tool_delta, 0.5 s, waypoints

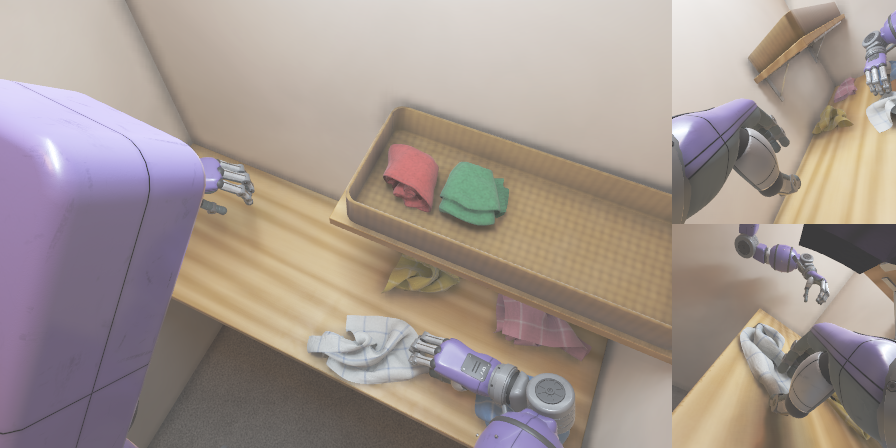R 116 922 220, -42 87 26, -74 -50 46, 32, tips 15 25 124, 21 70 125, 4 72 125, -12 73 122. L -222 755 472, 41 91 8, -89 42 -17, 42, tips 15 -19 124, 21 -75 126, 4 -75 126, -13 -75 122. Base. Camera 1748, -4 87 49, 100 5 0

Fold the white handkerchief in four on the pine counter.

R500502504499500500485t500509499i500494499m500493500r500491500 L500500500500500500501t500500500i500500500m500500500r500501500 B500500500
